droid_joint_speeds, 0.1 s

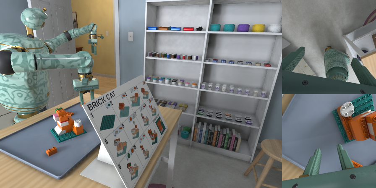R joints 125 75 -113 100 -119 106 63, 473 -448 120, -1 -1 -100, -96 -30 1, 37. L joints 139 61 -106 100 157 -130 98, 479 352 275, -1 1 -100, 23 -97 -1, 110. Torso joints 234. Base. Camera 568 -1284 462, 20 92 -34, 98 -20 2

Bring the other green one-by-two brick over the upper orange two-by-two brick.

[-0.43, -0.71, 0.16, -0.81, 0.24, -0.32, 0.41, 0.66, 0.00, 0.01, 0.00, 0.01, 0.00, 0.00, 0.00, 0.00, 0.000, 0.000, 0.000, 0.00]
